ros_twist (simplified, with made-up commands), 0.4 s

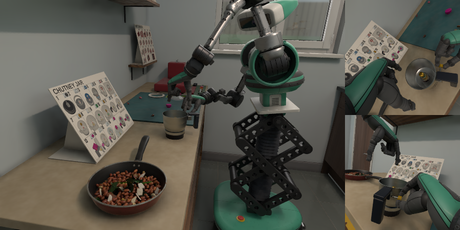R 407 220 893, 25 72 -65, 74 29 60, 2, tips 16 35 125, 16 60 126, 7 44 68, -10 41 60, -21 40 55. L 432 336 983, 1 1 -100, -90 43 -1, 60, tips 15 4 124, 15 -98 125, 7 -43 74, -10 -40 66, -21 -40 60. Base. Camera 300 1293 1244, 15 -94 -32, -98 -17 3

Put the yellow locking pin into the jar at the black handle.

right_twist: {linear: {x: -0.009, y: 0.016, z: 0.000}, angular: {x: 0.00, y: 0.00, z: 0.00}}
right_gripper: {position: 0.000}
right_thumb: {thumb_x: 0.000, thumb_y: 0.000, thumb_z: 0.000}
right_index: {index_x: 0.000, index_y: 0.000, index_z: 0.000}
right_middle: {middle_x: 0.000, middle_y: 0.000, middle_z: 0.000}
right_ring: {ring_x: 0.000, ring_y: 0.000, ring_z: 0.000}
right_little: {little_x: 0.000, little_y: 0.000, little_z: 0.000}
left_twist: {linear: {x: 0.000, y: 0.000, z: 0.000}, angular: {x: 0.00, y: 0.00, z: 0.00}}
left_gripper: {position: 0.060}
left_thumb: {thumb_x: 0.000, thumb_y: 0.000, thumb_z: 0.000}
left_index: {index_x: 0.000, index_y: 0.000, index_z: 0.000}
left_middle: {middle_x: 0.000, middle_y: 0.000, middle_z: 0.000}
left_ring: {ring_x: 0.000, ring_y: 0.000, ring_z: 0.000}
left_little: {little_x: 0.000, little_y: 0.000, little_z: 0.000}
cmd_vel: {linear: {x: 0.000, y: 0.000}, angular: {z: 0.000}}
